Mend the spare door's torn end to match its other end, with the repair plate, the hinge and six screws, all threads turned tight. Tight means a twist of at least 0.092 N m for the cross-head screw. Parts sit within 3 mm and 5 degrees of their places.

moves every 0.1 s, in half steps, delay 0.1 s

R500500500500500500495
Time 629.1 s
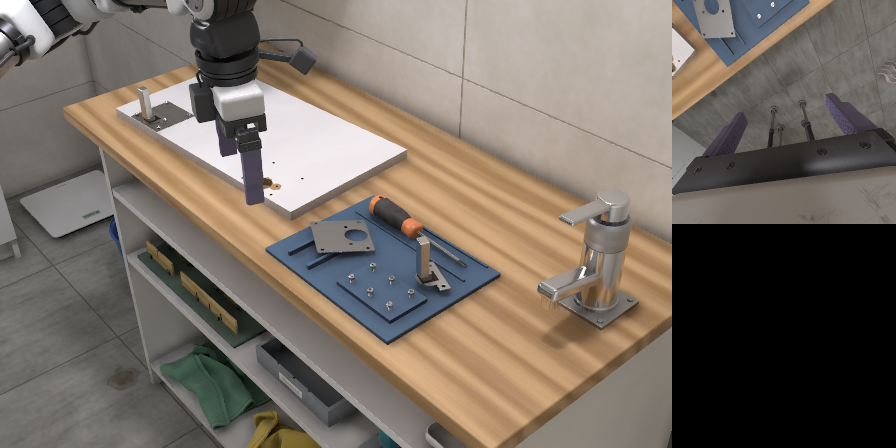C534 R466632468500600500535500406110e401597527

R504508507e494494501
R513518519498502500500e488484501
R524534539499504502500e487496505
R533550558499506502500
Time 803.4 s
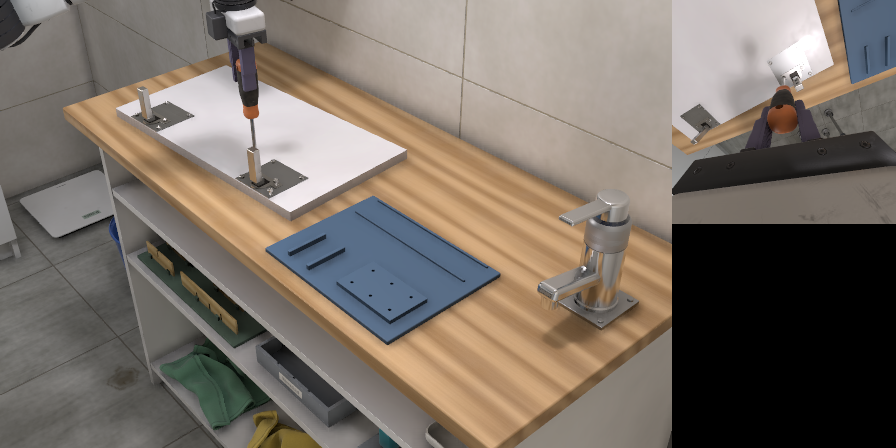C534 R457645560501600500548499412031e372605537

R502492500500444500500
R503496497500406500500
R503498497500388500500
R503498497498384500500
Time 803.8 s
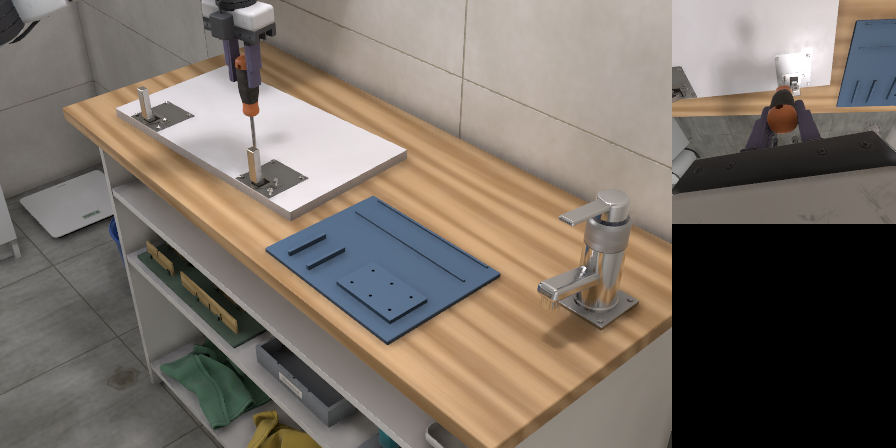C534 R458644560500600500584500445031e372604537

R503500497498384500500
R504500499500384500500
R504500499500384500500
R504498501500384500500
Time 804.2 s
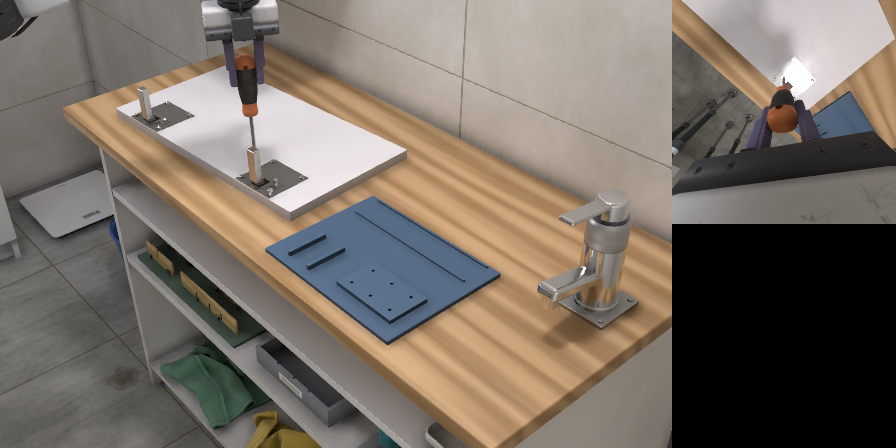C534 R459644560500600500596500529031e373602536

R505498503500384500500
R502500501500384500500
R500500502500384500500
R501498504500384500500
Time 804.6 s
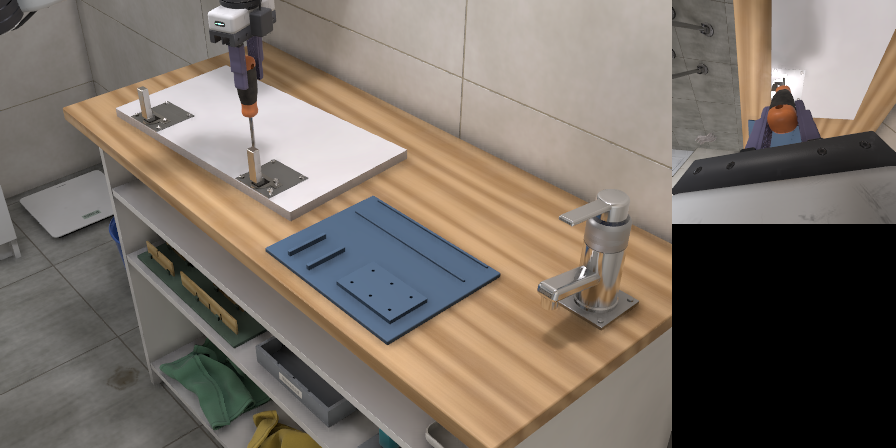C534 R459644560500600500530500595031e373598535

R501500504500384500500
R501500504500384500500
R499498504500384500500e500494498
R499500504500384500500
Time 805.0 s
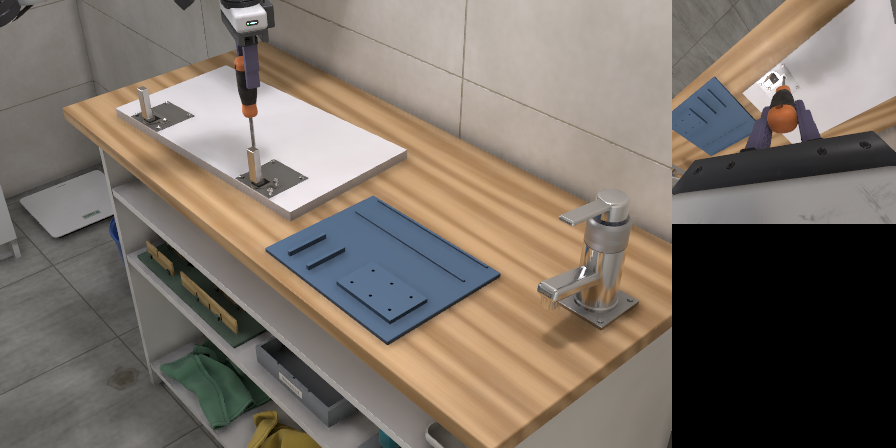C534 R460644561500600500456500590031e373596535

R497500505500382500500
R497498503500382500500
R496498501500384500500
R496500501500384500500
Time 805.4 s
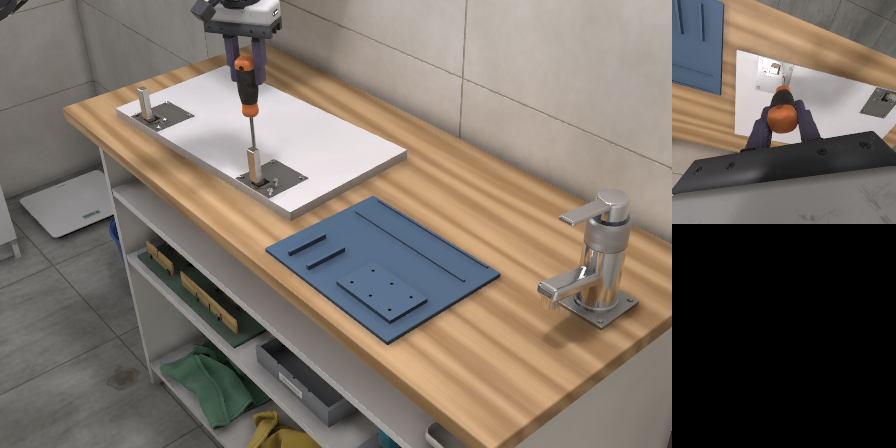C534 R459644561501600500401501513031e373593534

R496500501500384500500
R496500501500392500500
R498504499498432500500
R500508500498484500500
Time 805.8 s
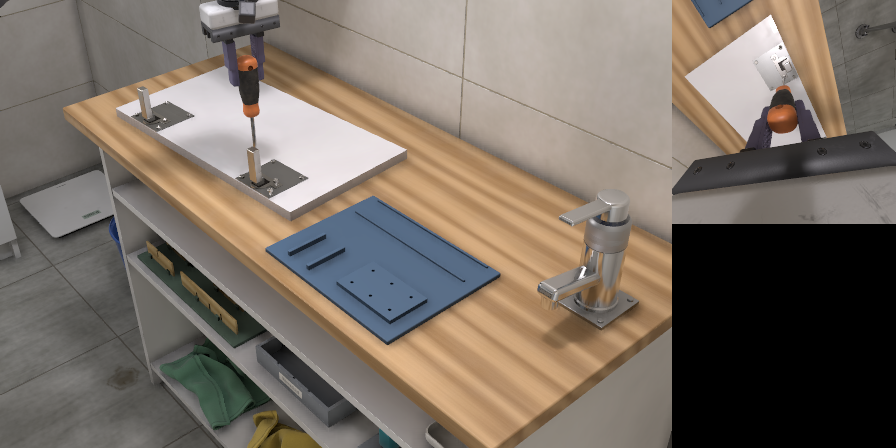C534 R458645562501600500415500447031e372590533

R502508500500546500500
R502504500500594500500
R504502499500614500500
R504502499500620500500
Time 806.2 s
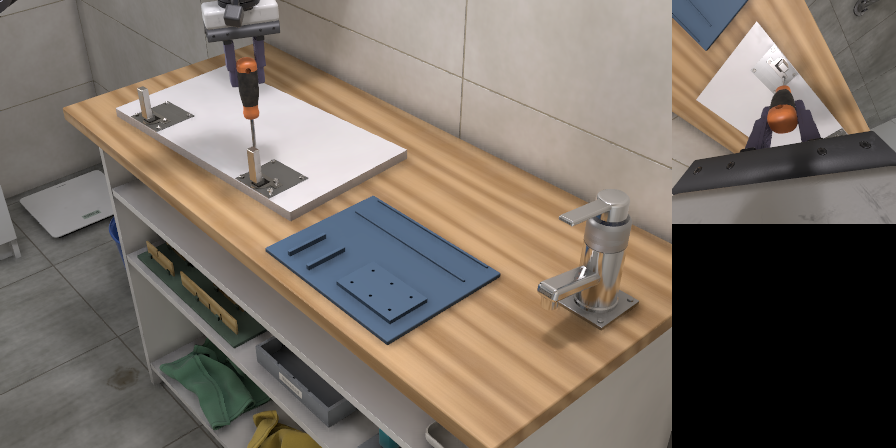C534 R459645562500600500400500496031e373593534

R503502497500622500500
R503502497500620500500
R501502498500618500500
R501502496500620500500
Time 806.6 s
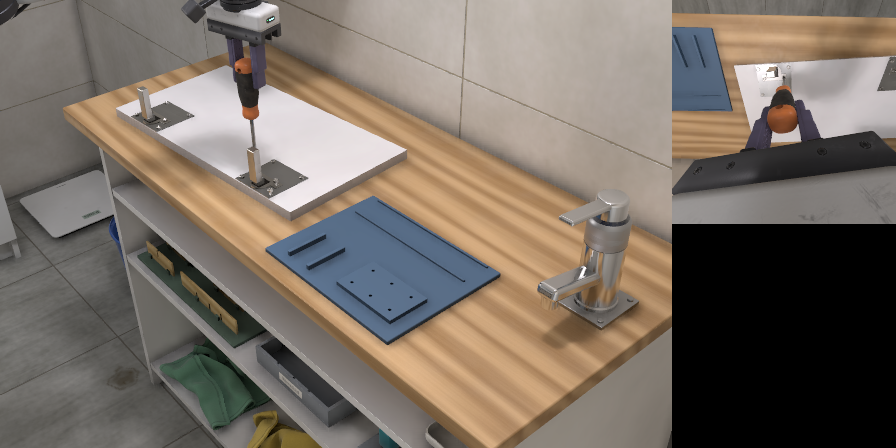C534 R460645561500600500427500568031e373595535

R501502496500620500500
R499502496500620500500
R499502496500618500500
R497502497500618500500
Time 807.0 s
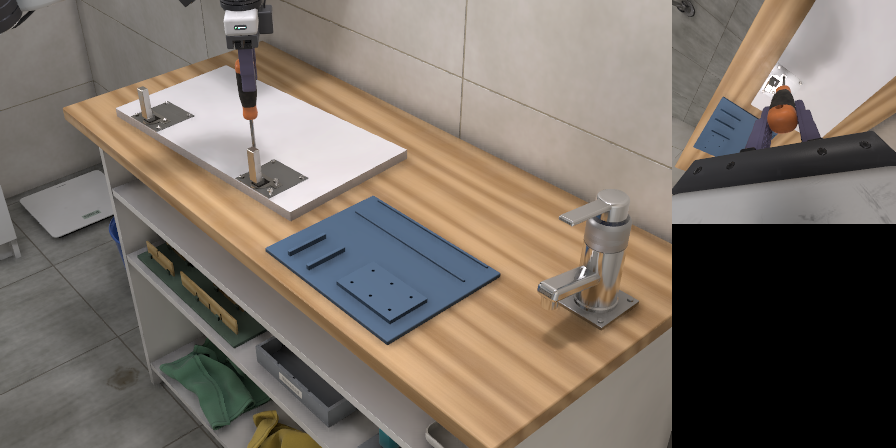C534 R460645560501600500518500598031e373599536

R497502497500620500500
R498502499500620500500
R498502499500618502500
R496502499500618500500
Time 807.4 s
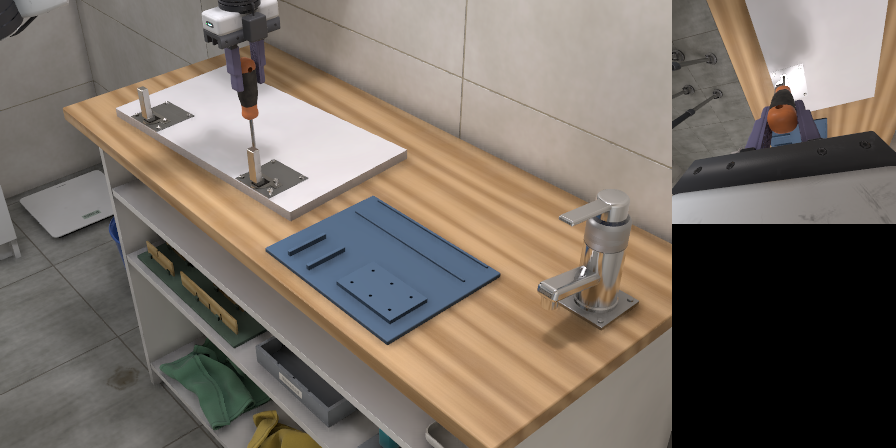C534 R459646560500600500588500548031e373602536

R496502501500620500500
R496502501500620500500
R496502501500620500500
R497502503500618500500
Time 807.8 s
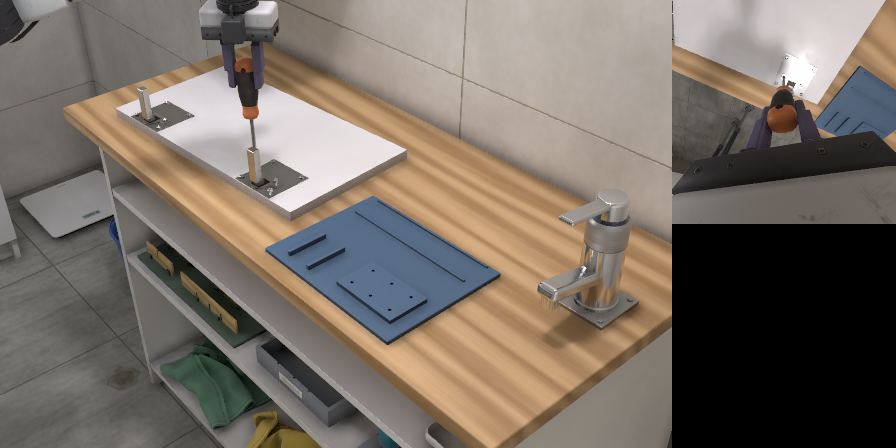C534 R458646560500600499596499472031e372604537

R497502503500618500500
R499502502500612500500
R499502502500570500500
R500502500500526500500
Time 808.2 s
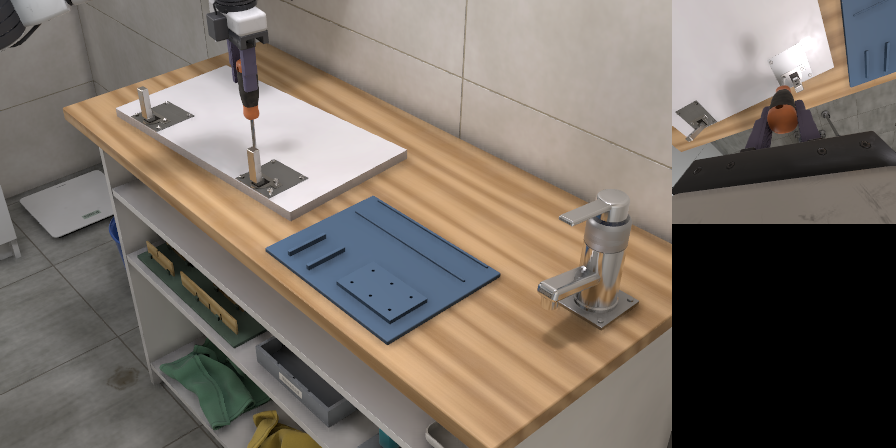C534 R458646560500600500542499409031e372606537

R500502500
hold
R500502500500498500500
R500498500500494500500
R500492500500482500500
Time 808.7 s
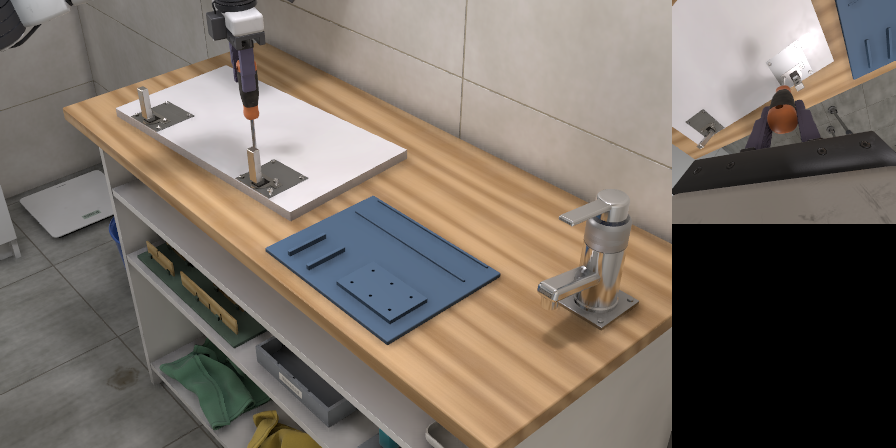C534 R458646560500600500541500409031e372606537

R501492498500444500500
R501496498500404500500
R503498497500388500500
R503498497498384500500
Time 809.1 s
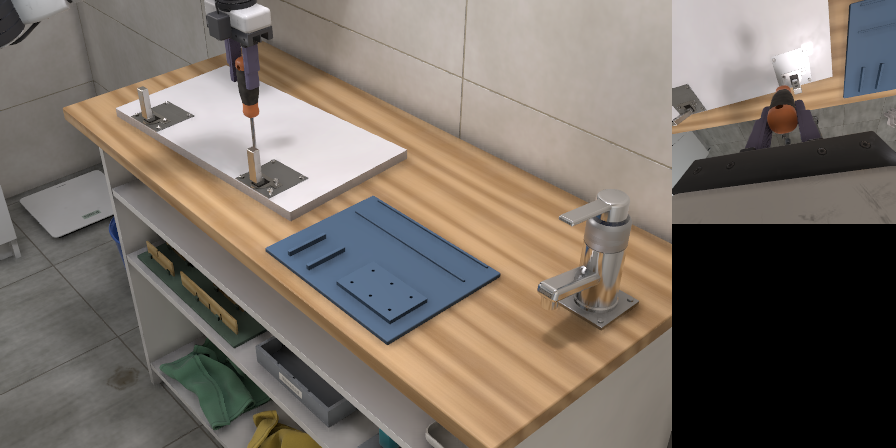C534 R458645560500600500580500440031e372604537

R503500497498384500500
R504500499500384500500
R504500499500384500500
R504498501500384500500
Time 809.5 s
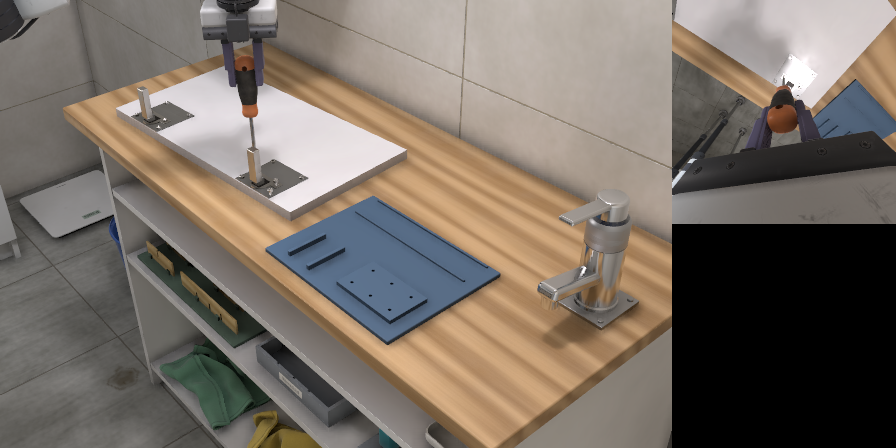C534 R459645560500600500597500522031e373602536

R504498501500384500500
R502500501500384500500
R503500503500384500500
R503498503500384500500
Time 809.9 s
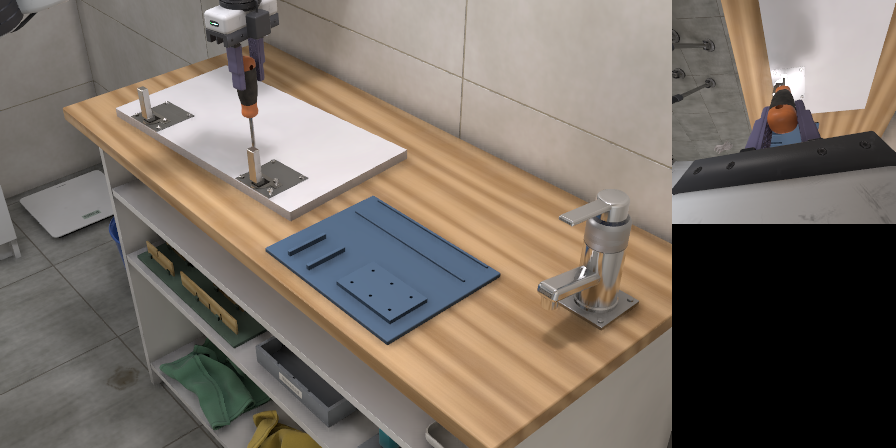C534 R459645560500600499555500583031e373600536

R501500504500384500500
R499500504500384500500
R499498504500384500500
R499498504500382500500
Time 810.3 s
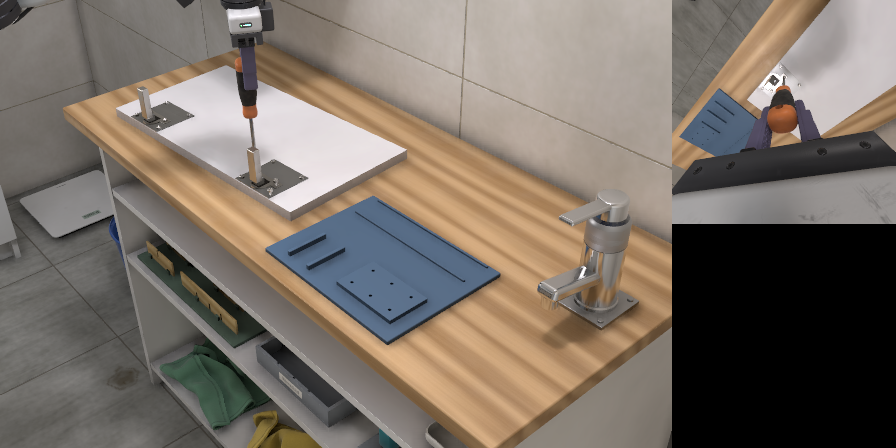C534 R460645561500600500462501593031e373596535

R499500504500382500500
R497500503500384500500e497490497
R497500503500384500500
R494500501500384500500
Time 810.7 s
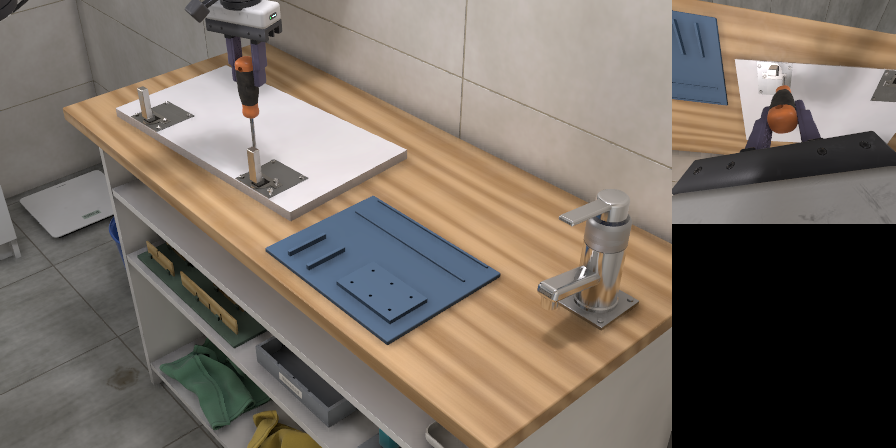C534 R459645561501600500409501540031e373594534

R496498501500384500500
R496498499500392500500
R498504499498432500500
R500508500500484500500
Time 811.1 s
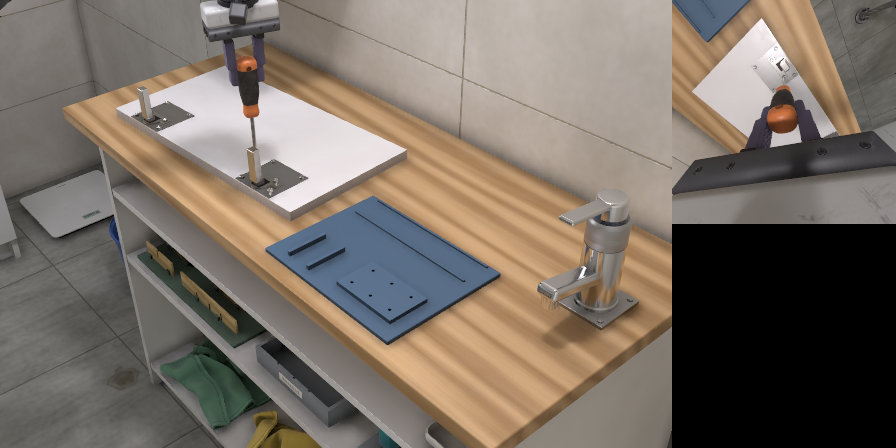C534 R458645562501600500412501452031e372589533

R502508500500544500500
R504504501500590500500
R504502499500612500500
R504502499500616500500
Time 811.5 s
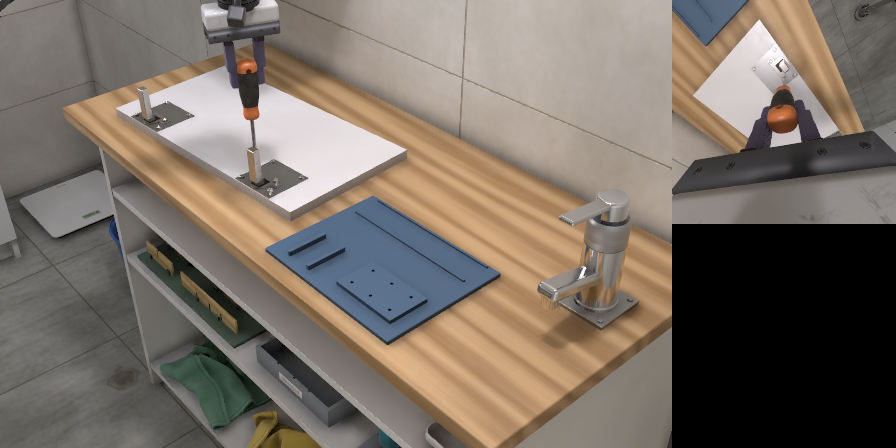C534 R459646562500600500400500491031e373592534

R503502497500616500500
R501502498500618500500
R501502498500616500500
R501502496500616500500
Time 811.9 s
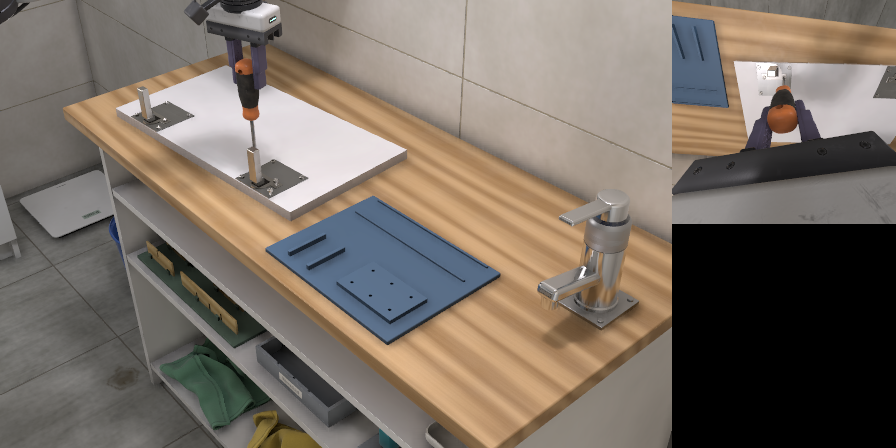C534 R460646561500600500422500562031e373595534

R501502496500616500500
R499502496500616500500
R499502496500616500500
R497502497500616500500
